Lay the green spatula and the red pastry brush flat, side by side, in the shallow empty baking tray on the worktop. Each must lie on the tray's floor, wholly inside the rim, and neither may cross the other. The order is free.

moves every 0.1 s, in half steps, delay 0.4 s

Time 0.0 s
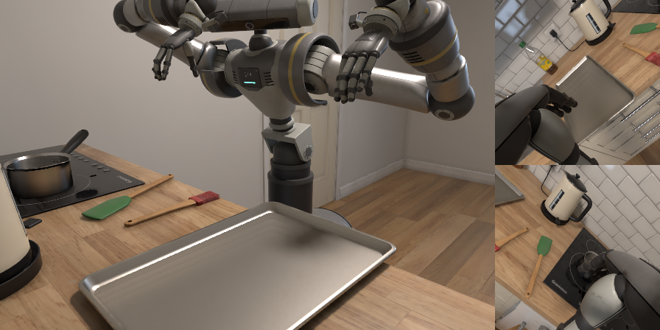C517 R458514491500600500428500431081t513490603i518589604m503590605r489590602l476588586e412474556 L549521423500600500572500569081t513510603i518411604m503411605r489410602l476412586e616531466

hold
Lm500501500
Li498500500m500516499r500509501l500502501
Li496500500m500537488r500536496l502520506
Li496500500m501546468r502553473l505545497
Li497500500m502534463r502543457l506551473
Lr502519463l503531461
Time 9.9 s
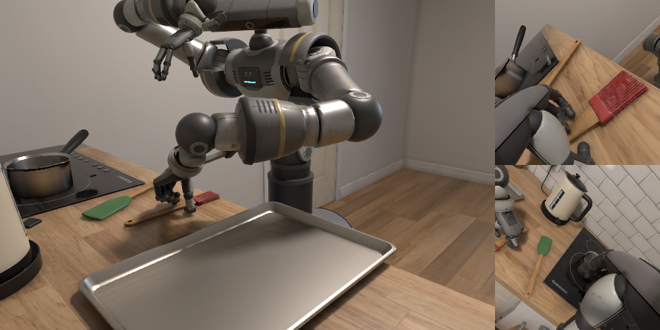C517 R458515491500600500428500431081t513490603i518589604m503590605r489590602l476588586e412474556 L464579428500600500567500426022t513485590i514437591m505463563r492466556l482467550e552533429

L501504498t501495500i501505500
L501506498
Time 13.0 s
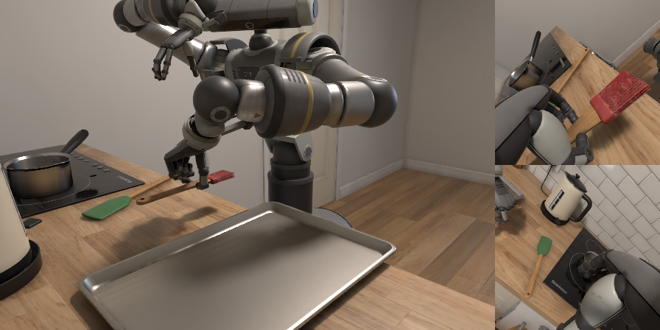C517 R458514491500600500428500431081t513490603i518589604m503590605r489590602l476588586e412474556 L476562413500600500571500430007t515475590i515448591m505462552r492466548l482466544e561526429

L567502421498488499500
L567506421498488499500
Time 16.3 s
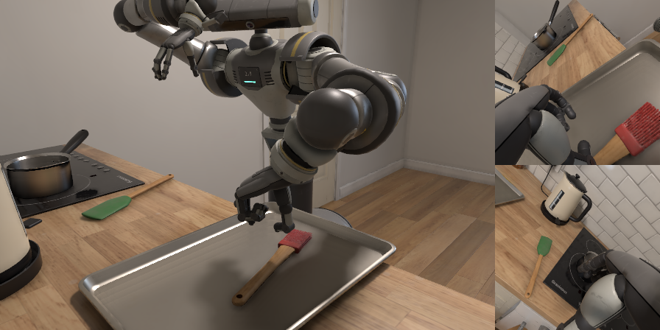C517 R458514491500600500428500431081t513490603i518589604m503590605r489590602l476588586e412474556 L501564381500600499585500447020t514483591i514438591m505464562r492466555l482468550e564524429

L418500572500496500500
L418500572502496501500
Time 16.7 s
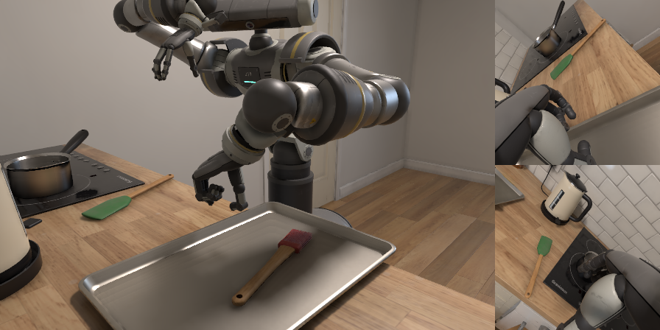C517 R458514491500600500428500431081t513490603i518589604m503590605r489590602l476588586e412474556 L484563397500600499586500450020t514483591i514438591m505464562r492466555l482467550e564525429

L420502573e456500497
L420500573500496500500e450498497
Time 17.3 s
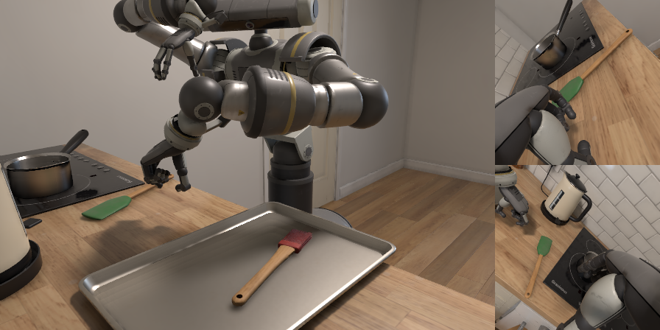C517 R458514491500600500428500431081t513490603i518589604m503590605r489590602l476588586e412473556 L457563420500600500589500454020t514483591i514438591m505464562r492466555l482467550e551526428

L438526558502498501500e445512509
L455542538
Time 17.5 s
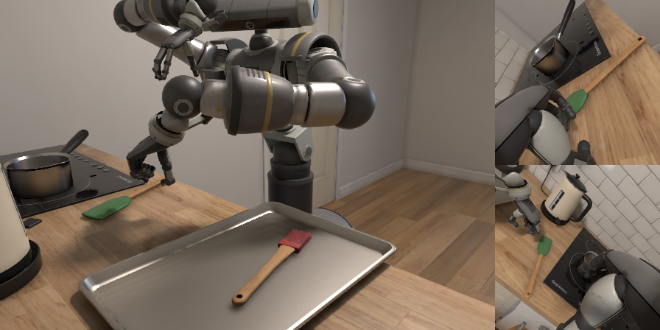C517 R458515491500600500428500431081t513490603i518589604m503590605r489590602l476588586e412474556 L449564428500600500589500455020t514483591i514438591m505464562r492466555l482467550e544527428

L476546519500498500500
L489532509
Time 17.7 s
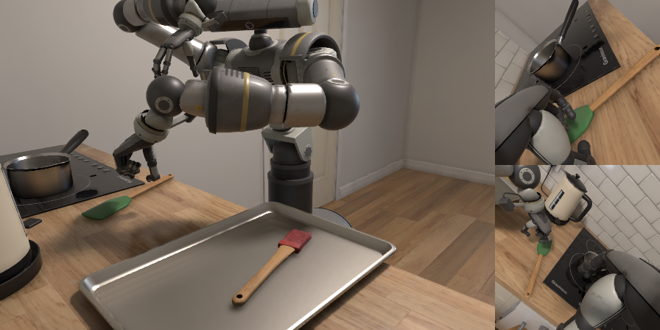C517 R458514491500600500428500431081t513490603i518589604m503590605r489590602l476588586e412474556 L440564435500600499590500456020t514483591i514438591m505464562r492466555l482467550e537527429

L497516503
hold
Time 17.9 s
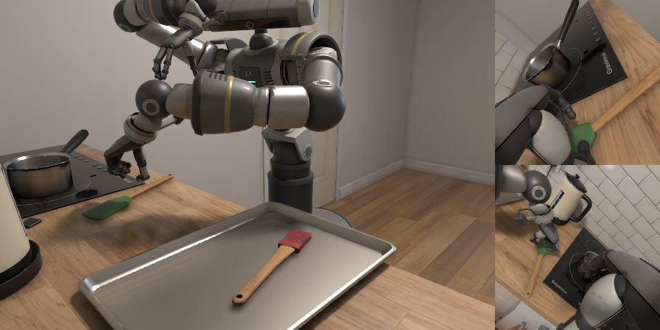C517 R458515491500600500428500431081t513490603i518589604m503590605r489590602l476588586e412474556 L435569440500600500590500457020t514483591i514438591m505464562r492466555l482467550e533529430

hold
hold
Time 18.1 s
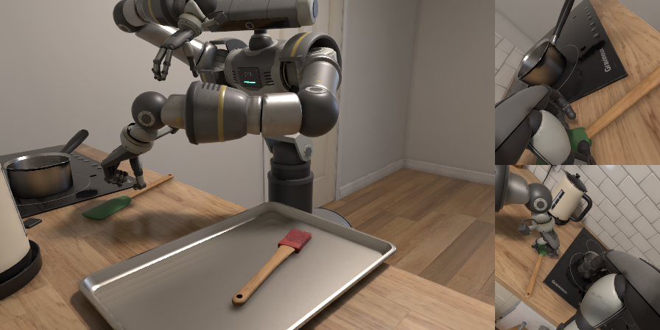C517 R458514491500600500428500431081t513490603i518589604m503590605r489590602l476588586e412474556 L433572441500600500590500457020t514483591i514438591m505464562r492466555l482467550e531531430

L500508500
L500516500501498498500
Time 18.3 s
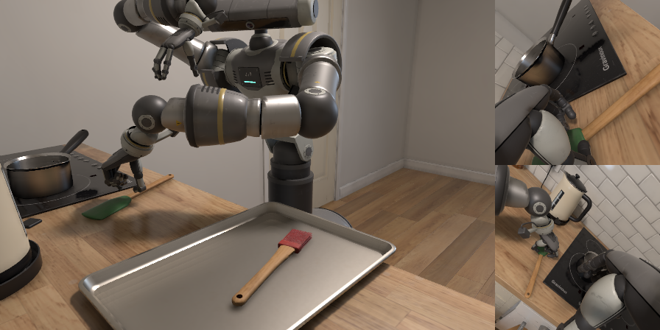C517 R458514491500600500428500431081t513490603i518589604m503590605r489590602l476588586e412474556 L433573441500600500590500457020t514483591i514438591m505464562r492466555l482467550e531531430

L501522498
L500522497500498500500t500499500i500501500
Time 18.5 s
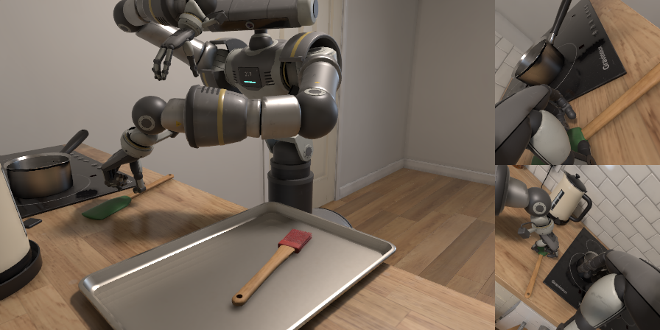C517 R458514491500600500428500431081t513490603i518589604m503590605r489590602l476588586e412474556 L433573441500600500590500457020t514483591i514438591m505464562r492466555l482467550e531531430

L500520500t500496500i500505501
L500514500
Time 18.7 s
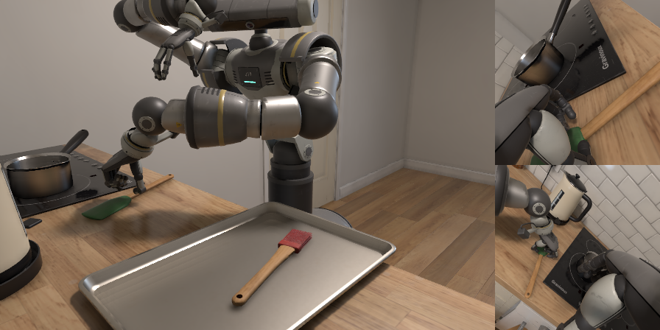C517 R458514491500600500428500431081t513490603i518589604m503590605r489590602l476588586e412474556 L433575441500600500591500458020t514483591i514438591m505464562r492466555l482467550e531532431

L500506500t501496500i501505500
Li501505500
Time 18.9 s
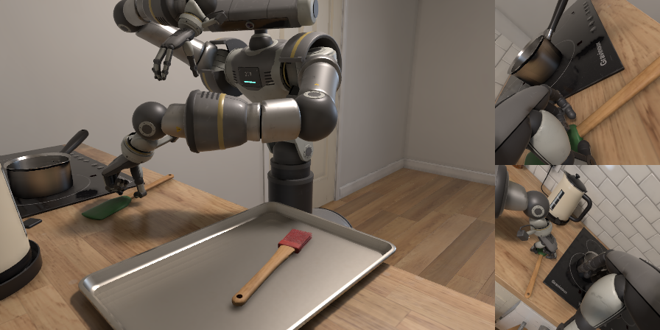C517 R458514491500600500428500431081t513490603i518589604m503590605r489590602l476588586e412474556 L433577441500600500591500458019t514483591i514438591m505464562r492466555l482467550e531533431

Li500505500
Lt500498500i500505501
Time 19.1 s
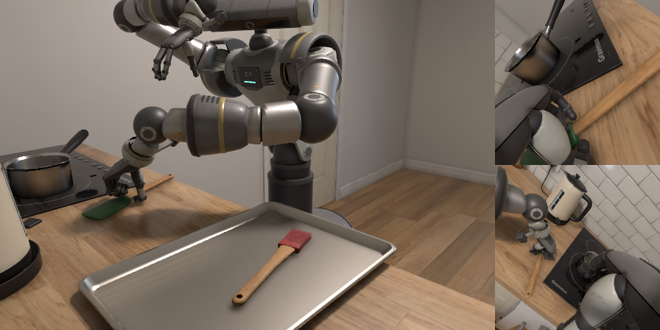C517 R458514491500600500428500431081t513490603i518589604m503590605r489590602l476588586e412474556 L433579441500600500591500459015t514480591i514441592m505464562r492466555l482467550e531534431

Lt500497500i500504501
Lt500496500i500504501
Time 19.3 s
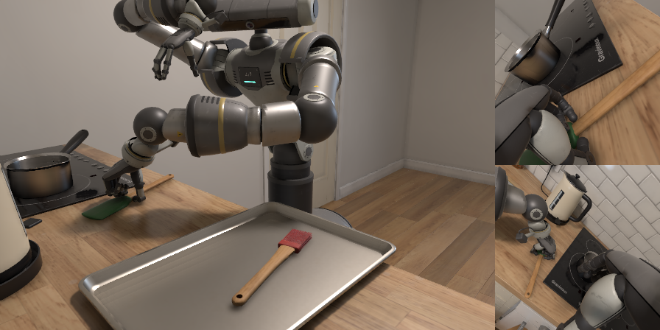C517 R458514491500600500428500431081t513490603i518589604m503590605r489590602l476588586e412474556 L433579441500600500591500459012t514478591i515444591m505464562r492466555l482467550e531534431

Lt500496500i501505500
Lt500498500i500500501
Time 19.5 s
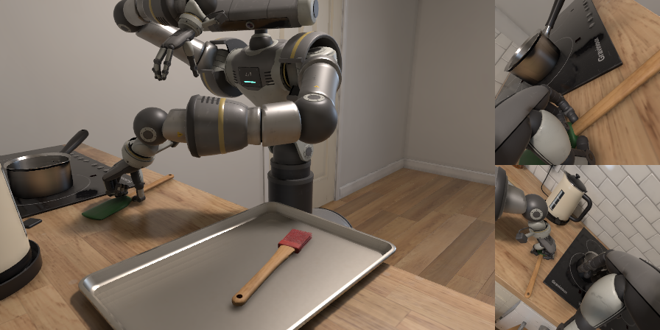C517 R458514491500600500428500431081t513490603i518589604m503590605r489590602l476588586e412474556 L433579441500600500591500459010t515478591i515447591m505464562r492466555l482467550e531534431

Lt501493496i502508496m500500499r500500499l501500499
Lt502484491i503515490m500500498r500500497l501499498
